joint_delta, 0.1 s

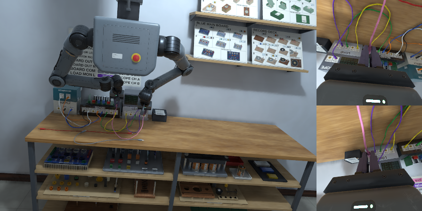R joints 64 31 -130 126 -38 -86 163, 291 -147 950, 62 -2 -78, 2 100 0, 10. L joints 27 34 -91 127 24 -93 66, 291 49 995, 42 -1 -91, 2 100 0, 10. Torso joints 605. Base. Camera -1288 -47 1549, 94 -12 -32, -9 -99 11

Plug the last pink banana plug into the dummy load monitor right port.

R496500506498501499496490 L499504501502500501498490 B500484500
